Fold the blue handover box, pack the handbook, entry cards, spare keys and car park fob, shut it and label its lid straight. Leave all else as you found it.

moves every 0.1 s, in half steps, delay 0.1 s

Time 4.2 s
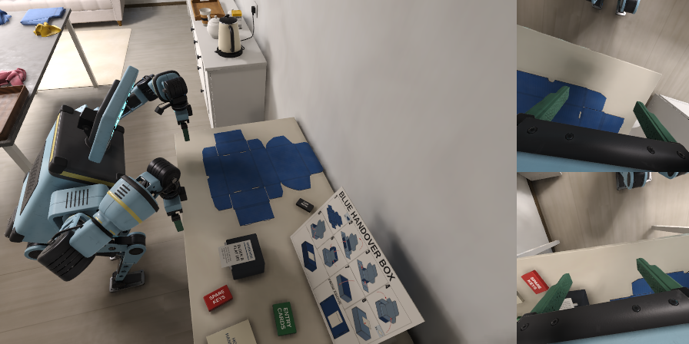C549 R438714378500600500465500594110e388676322 L425714485500600500465500594111e380693537

hold
R500498500 L500496500
R498490500e496488500 L498490500e498490498
R498480500e494476500 L498480500e496482498
R498472500e494466502 L498472500e494472496
R500466500e492458502 L500466500e492464496
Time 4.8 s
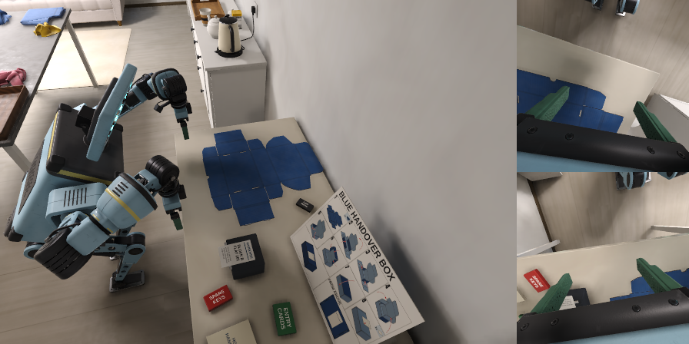C549 R438710378500600500465500594110e387673322 L425710485500600500465500594111e379691537

R500458498e490450502 L500458498e492458494
R498452498500500498500e490446504 L498452498500500498500e490454492
R500448500e490446506 L498446500e490452490
R500452500e494450506 L500452500e492456490
R500460500e496454504 L502460500e494460492
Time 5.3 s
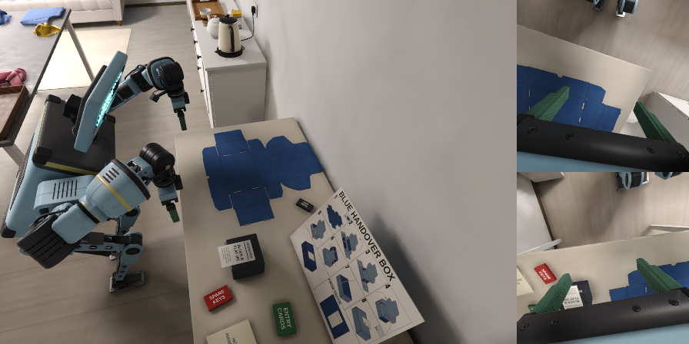C549 R437697378501600500465500594110e385660323 L425697485501600500465500594111e377679534

R500462500e496454504 L502462500e492460494
R500460500e496454504 L500460500e492458494
R500458500e496454504 L500458500e492458494
R500460500e496456504 L500462500e494460494
R502464500e496458502 L500464500e494462494
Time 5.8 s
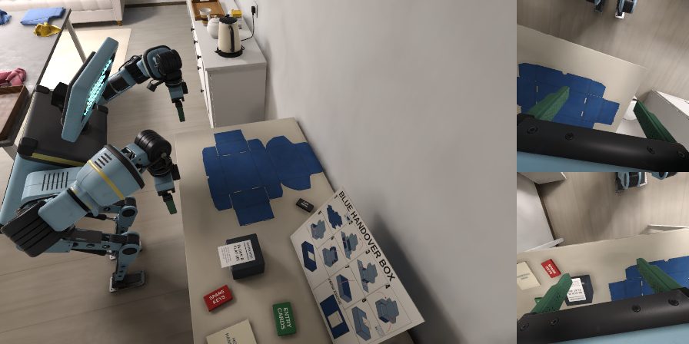C549 R437687378501600500465500594110e383647324 L425687485501600500465500594111e375668532

R502460500e498458504 L500460500e494460494
R500460500e498458504 L500460500e494458494
R500460500e496458502 L500462500e494460494
R500460500e496458504 L500460500e494460494
R500460500e496458504 L500458500e494460492
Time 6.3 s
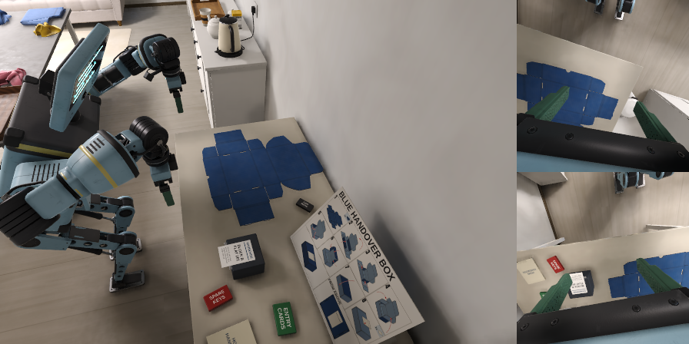C549 R437675378501600500465500594110e383635325 L425676485501600500465500594111e373657531

R500462500e498460502 L500462500e496460494
R500460500e498458502 L500460500e494458494
R500456500e496456504 L502456500e494456492
R500458500e496458504 L500458500e496460494
R500460500e498460502 L500460500e496460494
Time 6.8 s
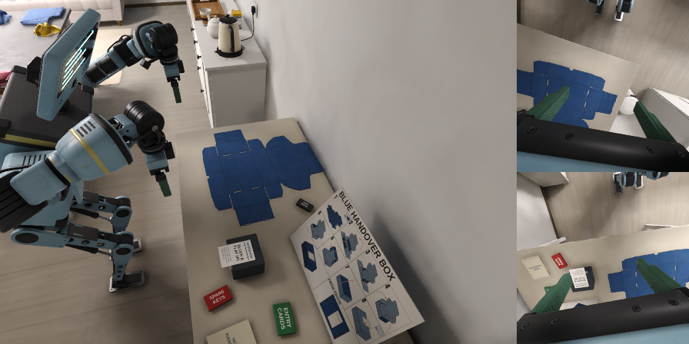C549 R437664378501600500465500594110e382624326 L425664485501600500465500594111e372645529

R500460500e498458502 L500460500e494458494
R500456500e496456504 L500456500e494456494
R500460500e496456504 L500458500e494458494
R500460500e496456502 L500460500e494460494
R500460500e496456502 L500460500e494460494
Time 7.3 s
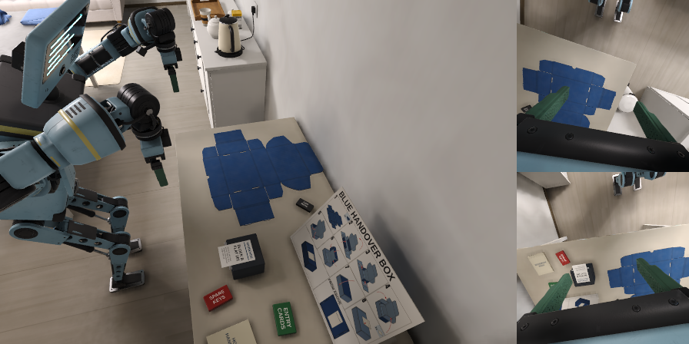C549 R437653378501600500465500594110e381612326 L425653485501600500465500594111e370634527

R500458500e496454502 L500458500e494458492
R500460500e496454502 L500460500e494458492
R502464500e498454502 L500466500e492460494
R502474500e498456502 L502476500e492466496
R502484500e500468502 L502484502e496478496
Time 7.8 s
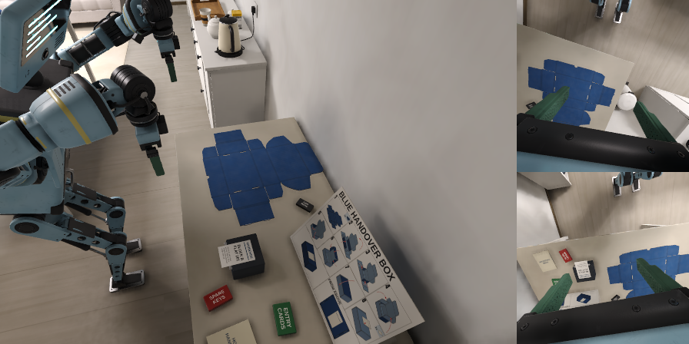C549 R438642378501600500465500594110e380600327 L425642485501600500465500594111e369623525

R502494500 L502494502500500502500e498488496
R502500500500500502500 L502502500e502500496
hold
hold
hold
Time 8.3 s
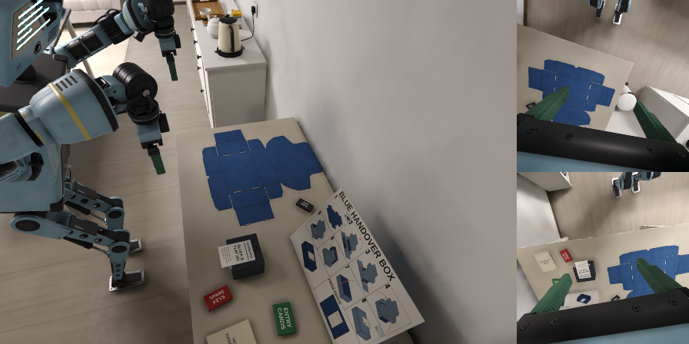C549 R438642378499600500465500594110e380595328 L426642485500600500465500594111e369620525

hold
B501499500
B505495499
R500500500 B512488497
L504500498 B519481495
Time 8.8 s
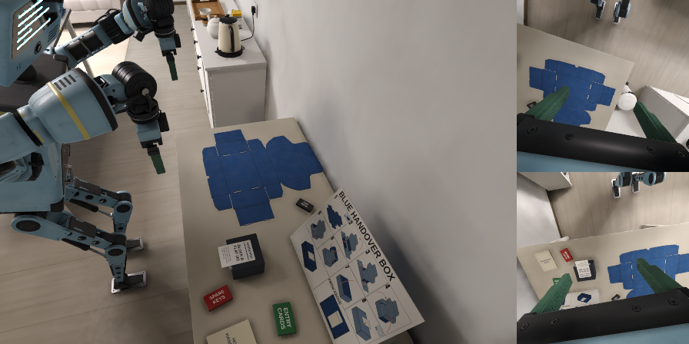C549 R439641377500600500465500594110e381595327 L427641484500600500466500594111e370620524

B525475494
B530471493
B533468493
B534467492
B534467492
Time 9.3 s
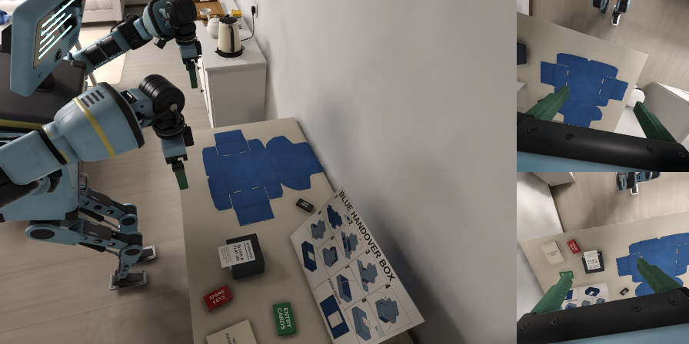C549 R458641364500600500468500595110e396595317 L448642472500600500468500595111e389620514

B532468492
B529471493
B525475494
B519481496
B513488497
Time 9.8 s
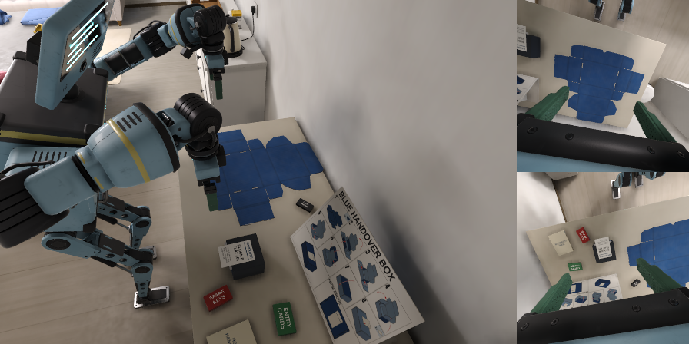C549 R477642350500600500470500595110e415595305 L470642458500600500470500596111e413620502

B506495499
B508498499
B521496498
B535493495
B542492494
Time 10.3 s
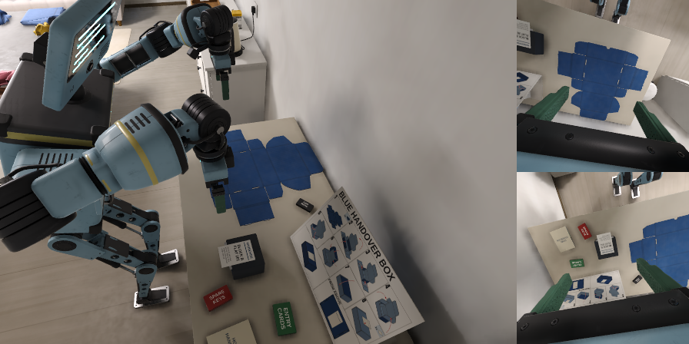C549 R482640349501600500471500596110e422595302 L476640457501600500471500596111e422620500

B539493495
B526495497
hold
hold
hold
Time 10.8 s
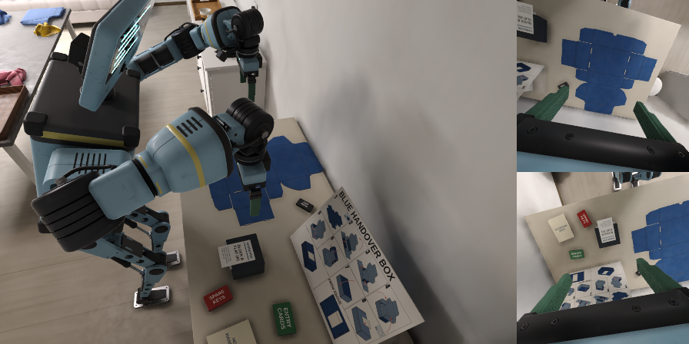C549 R498642349499600500472500596110e437595303 L494642457499600500472500596111e440620500

hold
hold
hold
hold
hold
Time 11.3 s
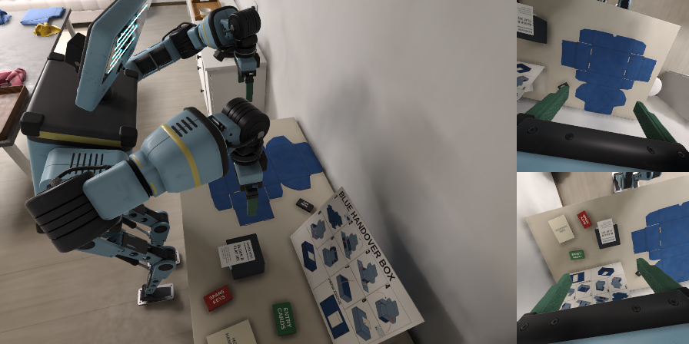C549 R497641349500600500472500596110e436595303 L493642457500600500472500596111e439620500

hold
hold
R502506500 L502506500
R502520500500500502500e508522498 L502522500500500502500e506520504
R502540502e514544495 L502542502e510540508
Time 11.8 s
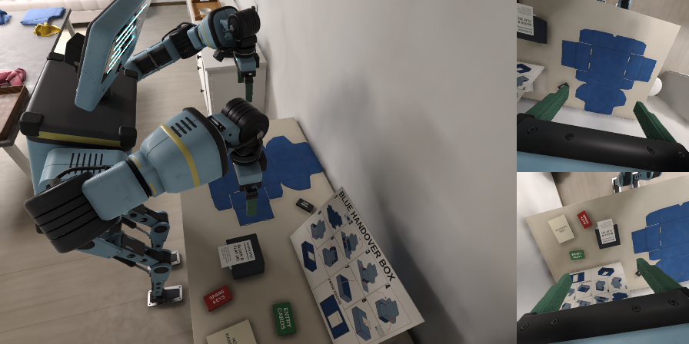C549 R497642349500600500472500596110e436595303 L493642457500600500473500596111e439620500

R502550500e512556493 L504552502e513550511
R500546500e506554492 L500544500e509544512
R498542500e504550494 L496540498e506540510
R496530500e502546496 L496528498e504534506
R496514498500500498500e498534498 L498512500500500498500e502522502
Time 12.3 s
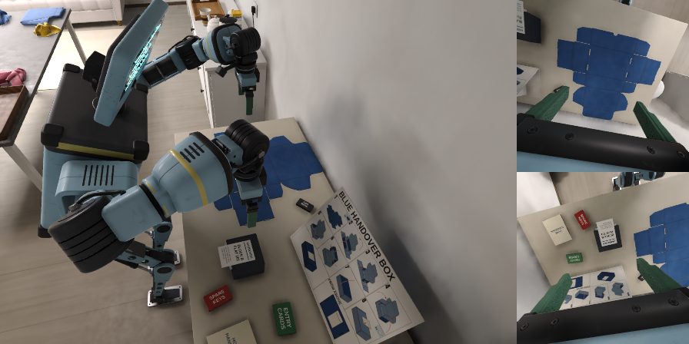C549 R498655349499600500472500596110e438609301 L493655457499600500472500596111e441632503

L498500500
R500496500
hold
hold
R500504500
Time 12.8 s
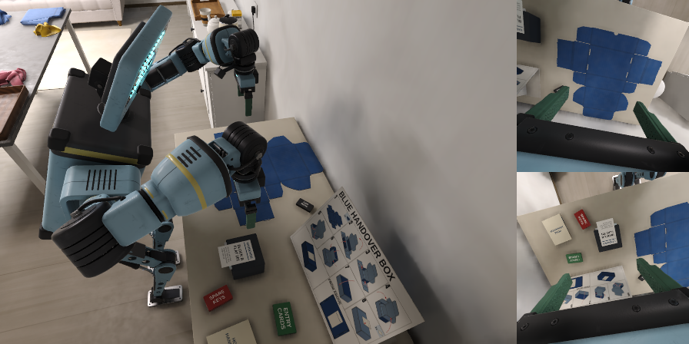C549 R497655349500600500472500596110e438613301 L493656457500600500472500596111e442635503

hold
L500502496498500500500
R500500500 L502504492496498500500
L501506486492498500500
L501506480488498501500e500504504
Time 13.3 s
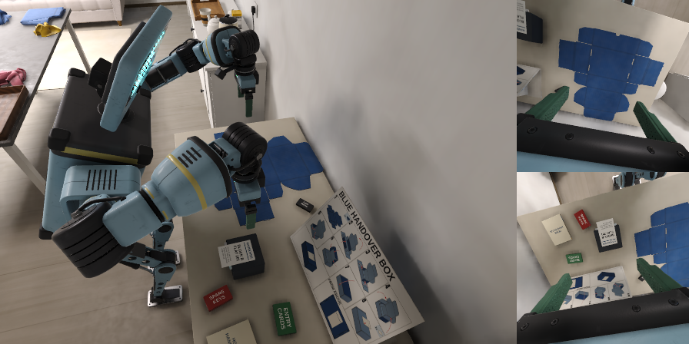C549 R497656349500600500472500596110e438613301 L493656456500600498472502596111e442635503

L503508474486496501500e498502504
L501508468484494501500e500506504
L500510462480494501500e502512506
L500508458476492503500e500512508
L500508452472490505500e502512506
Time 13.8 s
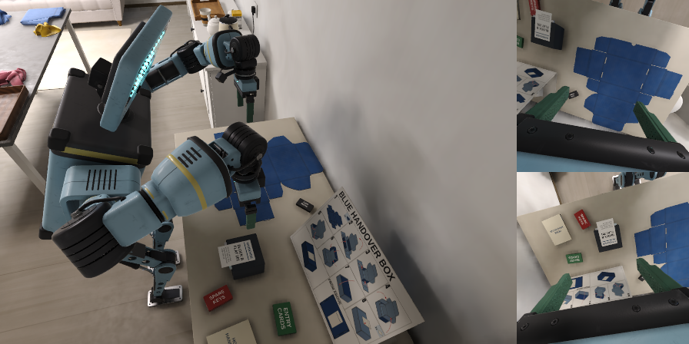C549 R497656349500600500472500596110e438613301 L493659447500598482467517593111e442637504

L500506446468488505500e502512508
L497502442466486508500e502518510
L495498440463484512500e502516510
L495492436461482516500e502518508
L495486436459480518500e504520508
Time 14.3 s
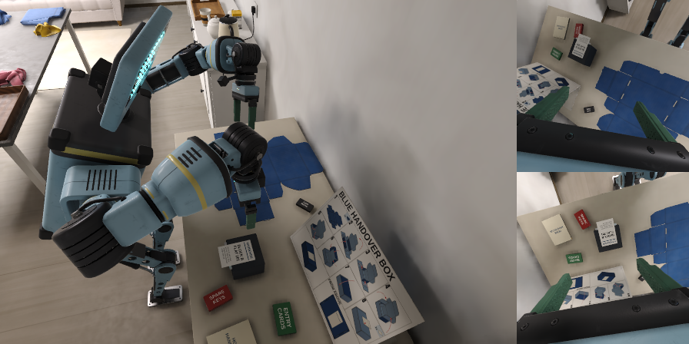C549 R497656349500600500472500596110e438613301 L493659432497588452453541578111e443641506

L493478434457478520500e503524512
L495472436453476526500e503524512
L497466440451476532500e502524510
L499460444452474536500e502524510
L506454450452472540500e503530512
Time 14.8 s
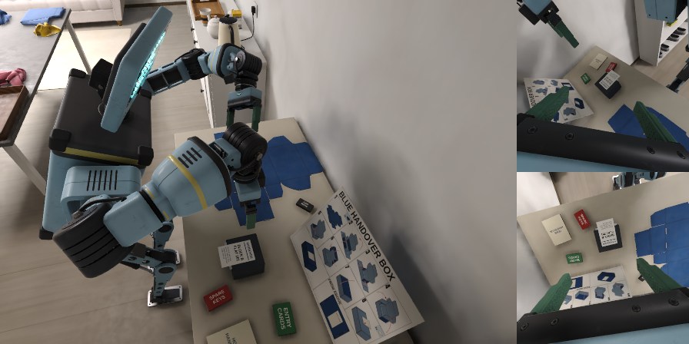C549 R497656349500600500472500596110e438613301 L492653416494562422431554548111e443646508

L510446457450470544500e503526514
L517446469448470550500e501526514
L527450479449470556500e501536514
L536446488449470558500e501532512
L542452498449472562500e499530512
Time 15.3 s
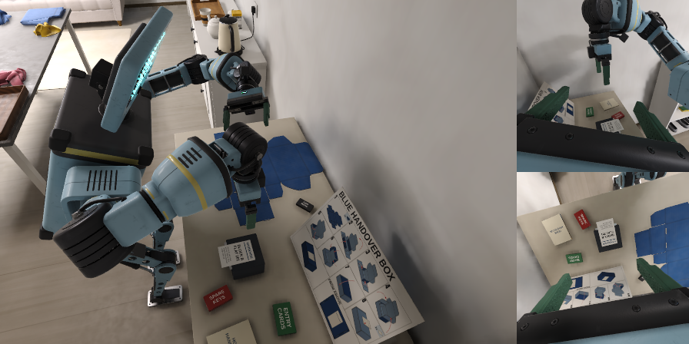C549 R497656349500600500472500596110e438614301 L497637405504513401403523499111e444653511

L552458510449472566500e498528510
L561470521449472570500e498532510
L569486531449470574500
L572500539451472576500
L574518545451472576500
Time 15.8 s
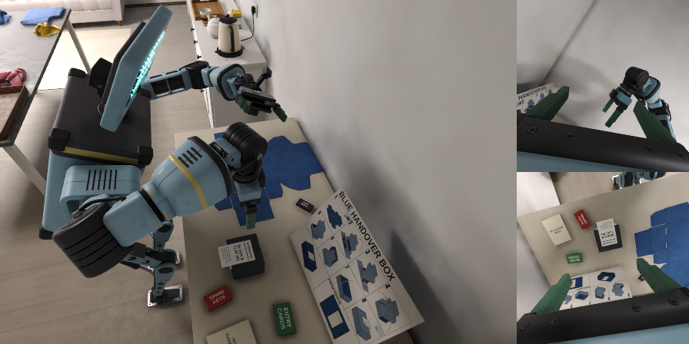C549 R497656349500600500472500596110e438613301 L513629410535478409415453478111e443661514

L574536551452470578500
L571554555454470578500
L565572557456470578500
L555588558456470578500
L547604558460468578500
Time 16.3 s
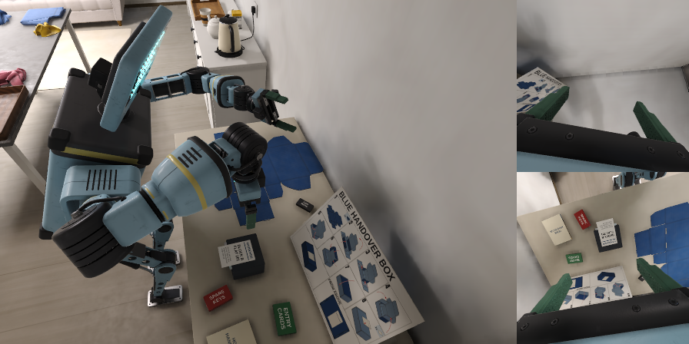C549 R497656349500600500472500596110e438613301 L531644425574483435475403498111e442669517

L539614562465466576500
L531620573471462571500
L522624583477458567500
L510624592483456563500
L496622590487456561500
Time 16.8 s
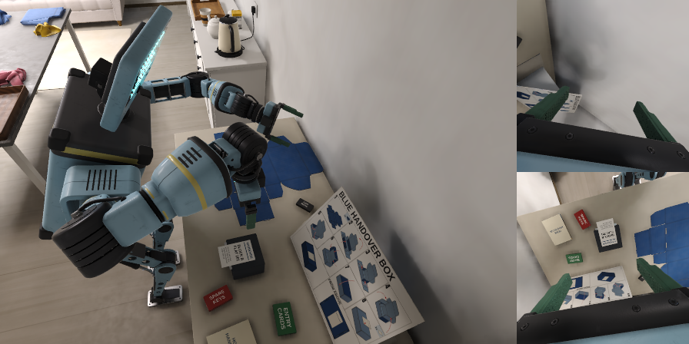C549 R497656349500600500472500596110e438613301 L539676445591524466535412531111e439676520

L482618587491456558500e492506510
L470612583491456556500e492504510
L458600584489454555500e491508512
L450588586483450555500e489512515
L446568591472444551500e485512519
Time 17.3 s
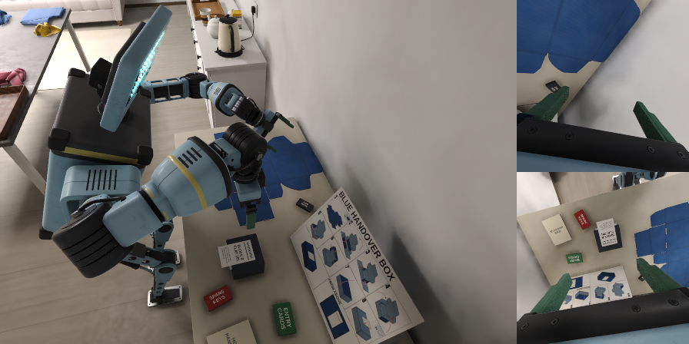C549 R497656349500600500472500596110e438613301 L531706469574567496555443561111e436680524

L444552589468438548500
L442538581468438544500
L441530569472442537500
L443522563476446535500
L444516553478450533500
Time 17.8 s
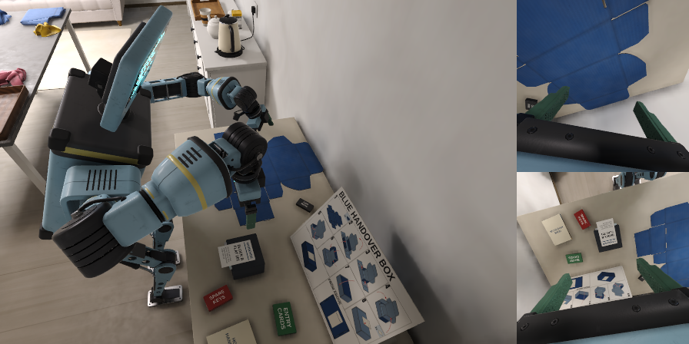C549 R497656349500600500472500596110e438613301 L514718490541591505525484596111e431683530

L446514545479456531500
L450510540483462527500
L456504534487466525500
L459504528491470522500
L463502522493474520500e490510506
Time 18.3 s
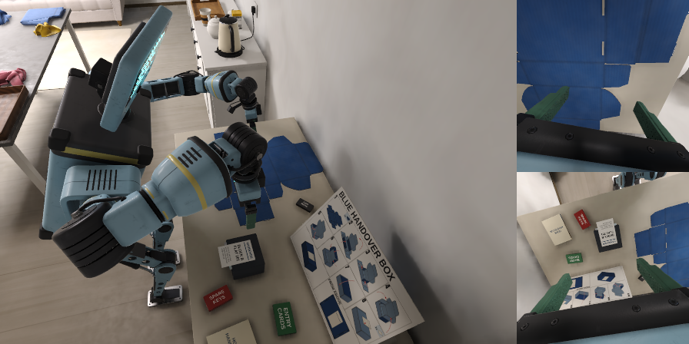C549 R497656349500600500472500596110e438613301 L500721501515599499488502599111e426685535

L469502517493478516500
L475500515495484512500
L481498513496488510500
L486500507498492508500
L494500502498496504500
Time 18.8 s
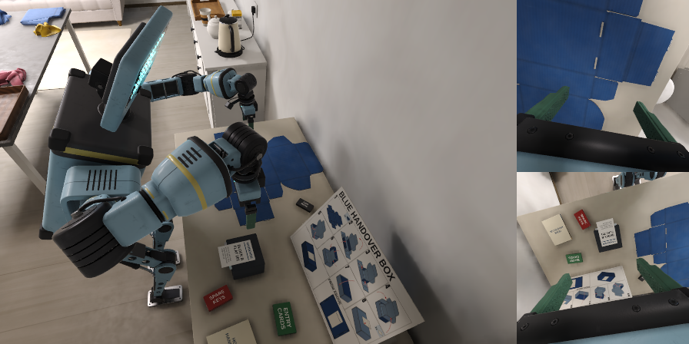C549 R497656349500600500472500596110e438613301 L493721505504600496472505596111e423686537

L498500502
hold
hold
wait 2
R500500496
R497502488502500500500
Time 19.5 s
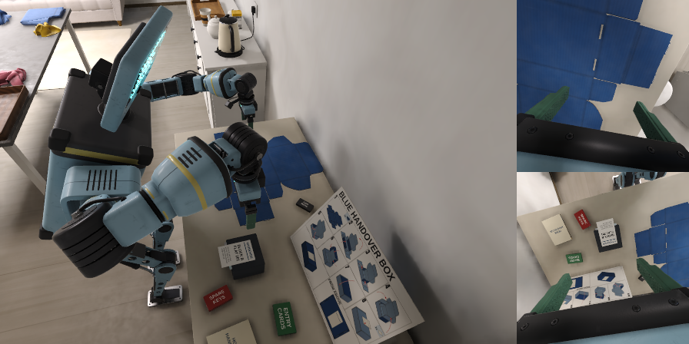C549 R497656349500600500472500596110e438613301 L492721505502600495470505595111e423686537

R497502482504502500500
R495504474504504500500
R493506470504504500500
R490508464506502500500
R490510460506502500500e481526469
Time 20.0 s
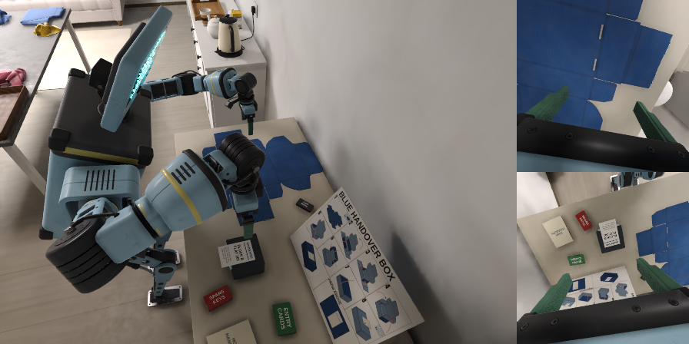C549 R496657342500600504474497597110e436617296 L492721505502600495470505595111e423686537

R488516459508502500500e478530467
R486520459510502502500
R486526459510502502500
R486530461510500502500
R486536467512498501500e484562465
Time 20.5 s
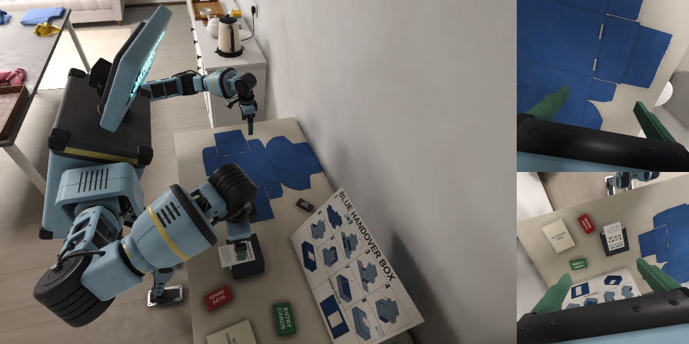C549 R493662331500599512476488596110e431628286 L492721505502600495470505595111e423686537

R487542473514496501500e486568467
R487546481514494501500e493576470
R490550490514490503500e501582476
R492552504516486503500e509586484
R495552516516484501500e518590491
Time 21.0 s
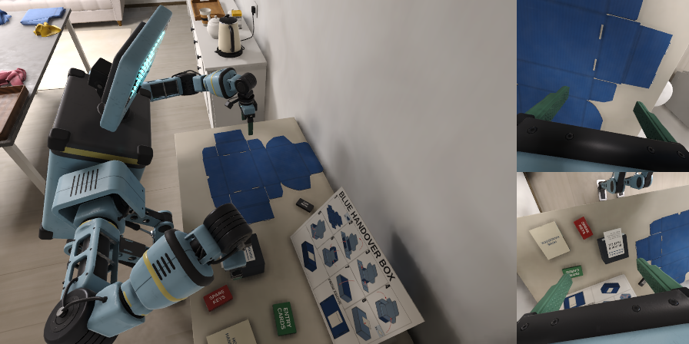C549 R490673325497597524472476593110e429648277 L492721505502600495470505595111e423686537

R497552528514482499500e524590499 Le500502500
R500550540514478499500e532588509
R503546556514472497500e545586520
R503542566514470495500e551582530
R506532576512468493500e558576539
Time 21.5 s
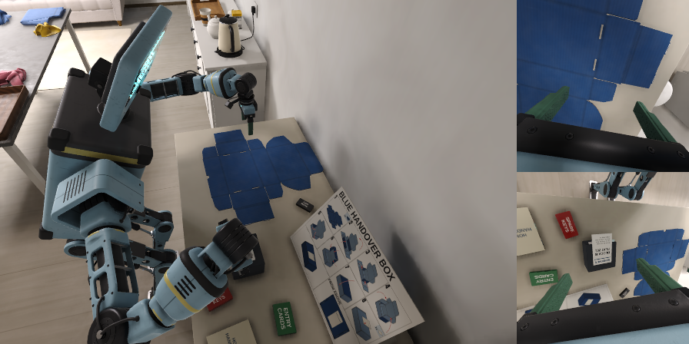C549 R489688336491592538452463579110e436673278 L492721505502600495470505595111e423686537

R508524586510468494500e566568549
R512518594510468492500e571558559
R517514597508472494500
R521512599506480496500
R527514601502488498500
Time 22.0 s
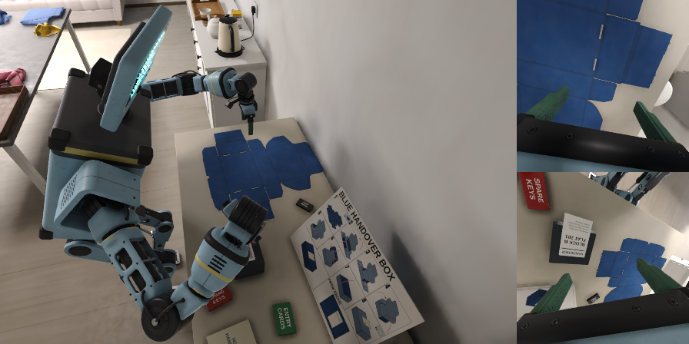C549 R492693361485589542430460559110e454690293 L492721505502600495470505595111e423686537

R533518605500496502500
R537522606496504506500
R539528606492512508500
R541534604488518509500
R539540600486522509500e542498584
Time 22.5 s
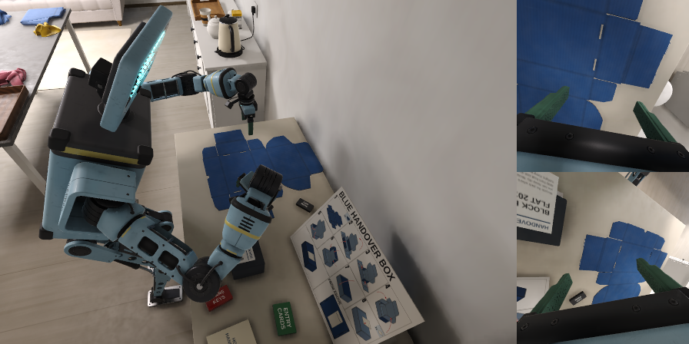C549 R501700389481590539432459562110e472695317 L492721505502600495470505595111e423687537

R536544596482526509500e536492580
R532546589480526505500e530490581
R528544583480526501500e524490577
R523540575480526499500e519488573
R521538565480524497500e515486567
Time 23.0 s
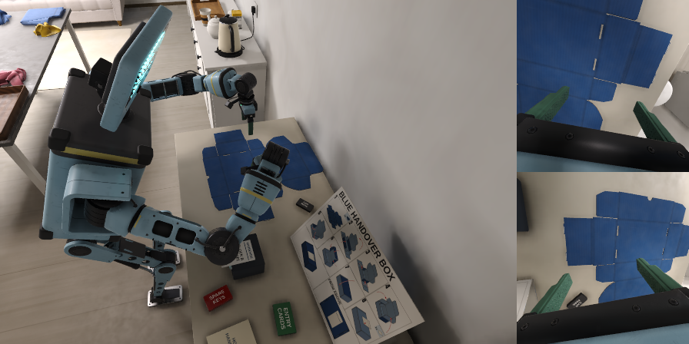C549 R509711415483595526450469581110e481693340 L492721505502600495470505595111e423686537

R519534557480520495500e511484562
R516528547482518493500e507488556
R514522539486516491500e504488546
R512518534488514491500e504486540
R509514528490512490500e504488534
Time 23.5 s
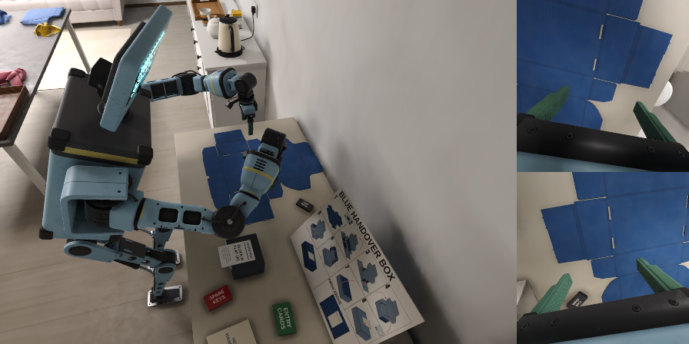C549 R513718429492599511464487592110e483689357 L492721505502600495470505595111e423686537

R507512522492508492500e501492528
R507506516494506494500e501492520
R504504510496504496500
hold
hold
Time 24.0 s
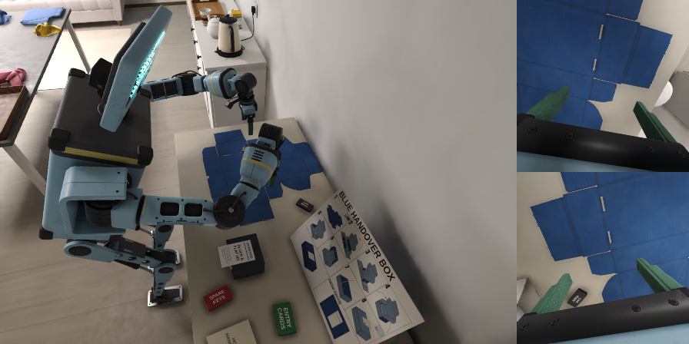C549 R515721433498600505470495595110e483687364 L492721505502600495470505595111e423687537

hold
R504514502 L506516498
R510528506 L512534497
R516550509 L520556497
R518564509500502500500 L524572499
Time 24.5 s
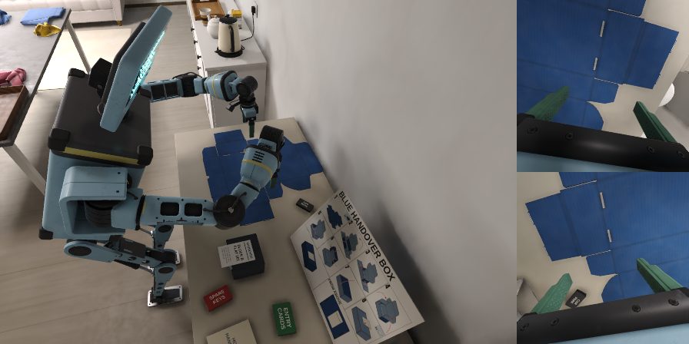C549 R516725434498600505470495595110e483688365 L494726505502600495470505595111e423688536

R516568507 L522574501
R514562503 L516566503500498500500
R512554501 L510556506
R508548502 L508550504
R506540502 L506540502
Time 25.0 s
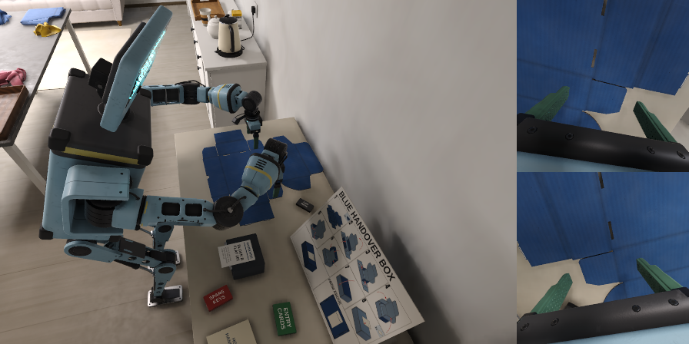C549 R520742436498600505471495595110e481694368 L499744506501600495469505595111e425695532

R504532500 L502530502
R500524500 L500522502
R500518500 L500518500
R500512500 L500512500
R500508500 L500508500
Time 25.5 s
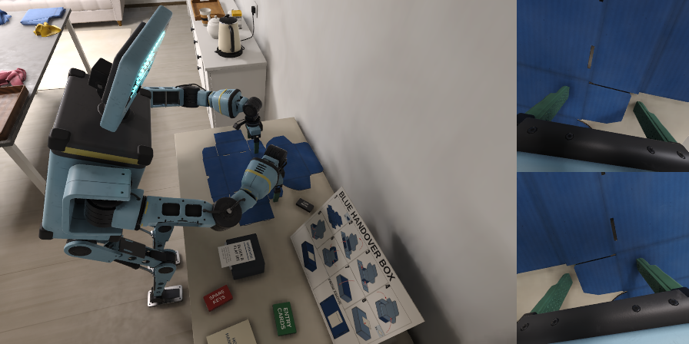C549 R521749436498600505471495595110e479697369 L499750506501600495469505595111e424698530

hold
hold
R500506500
R500510500
hold
hold
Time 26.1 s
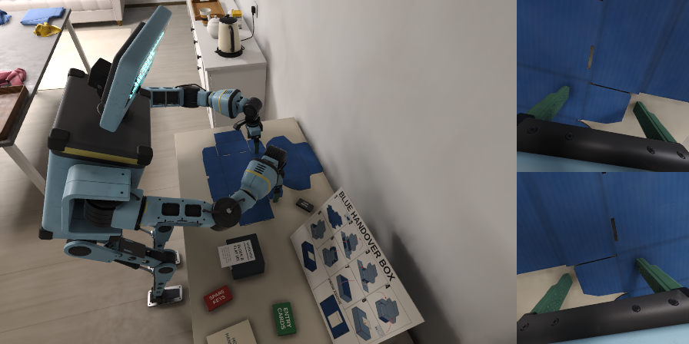C549 R521750436499600505471495595110e479698369 L499751506501600496469504595110e425698530

R500508504 L502506496
R500508508 L504508492
R499506512 L503506486
R497506516 L505506482
R495506518 L505506482
